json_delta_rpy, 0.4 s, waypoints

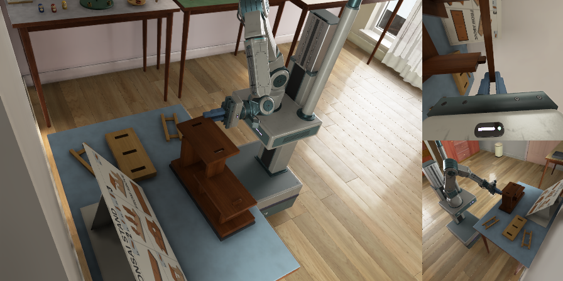R 533 231 214, 100 -6 -1, 1 1 100, 11. Base. Camera 1017 955 939, -42 -59 -69, -87 47 14

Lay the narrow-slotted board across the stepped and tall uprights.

{"arm": {"position": {"x": -0.2, "y": -0.4, "z": -12.3}, "rotation": {"roll": 0.0, "pitch": 0.0, "yaw": 0.1}, "grip": 0.00}}
